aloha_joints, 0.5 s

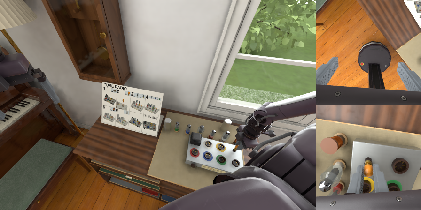R joints -4 106 -59 96 -26 11 -145, 218 -591 118, 0 0 -100, -85 52 0, 17. L joints 149 17 -132 90 -74 55 148, 493 136 549, 0 0 -100, 0 -100 0, 110. Torso joints 865. Base. Head -29 46. Camera 126 -42 797, 61 -33 -72, -48 -88 0
[2.609, 0.305, -2.312, 1.572, -1.299, 0.963, 2.589, 1.00, -0.069, 1.848, -1.033, 1.675, -0.456, 0.184, -2.522, 0.15, 0.865, 0.000, 0.000, 0.000, -0.500, 0.799]

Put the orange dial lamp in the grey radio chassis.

[2.608, 0.304, -2.313, 1.570, -1.299, 0.964, 2.587, 1.00, 0.083, 1.824, -1.138, 1.671, -0.505, 0.165, -1.465, 0.09, 0.865, 0.000, 0.000, 0.000, -0.499, 0.799]
